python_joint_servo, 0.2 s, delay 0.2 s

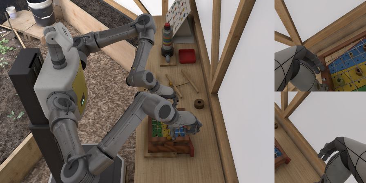R joints 65 85 -32 111 93 -80 24, 612 -383 342, 0 0 -100, 94 34 0, 66, tips 12 10 134, 25 92 135, 7 92 135, -11 43 71. L joints 101 33 -92 122 62 -88 123, 566 -50 140, 0 0 -100, -99 -17 0, 33, tips 15 -26 134, 26 -75 136, 7 -76 135, -11 -43 71. Torso joints 647. Base. Camera 517 -1117 1268, -7 73 -69, 100 3 -7
right.servo_j([1.136, 1.491, -0.555, 1.934, 1.619, -1.398, 0.424])
right.gripper.move(0.066)
right.move_thumb(0.012, 0.010, 0.134)
right.move_index(0.025, 0.092, 0.135)
right.move_middle(0.007, 0.092, 0.135)
right.move_ring(-0.011, 0.043, 0.071)
left.servo_j([1.759, 0.578, -1.601, 2.130, 1.076, -1.536, 2.153])
left.gripper.move(0.033)
left.move_thumb(0.015, -0.026, 0.134)
left.move_index(0.026, -0.075, 0.136)
left.move_middle(0.007, -0.076, 0.135)
left.move_ring(-0.011, -0.043, 0.071)
torso.move(0.647)
base.move(0.000, 0.000, 0.000)

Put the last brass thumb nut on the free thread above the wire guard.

right.servo_j([1.136, 1.491, -0.555, 1.935, 1.618, -1.398, 0.425])
right.move_ring(-0.011, 0.044, 0.071)
left.servo_j([1.770, 0.586, -1.589, 2.134, 1.096, -1.541, 2.145])
left.move_index(0.026, -0.076, 0.135)
left.move_ring(-0.011, -0.043, 0.070)
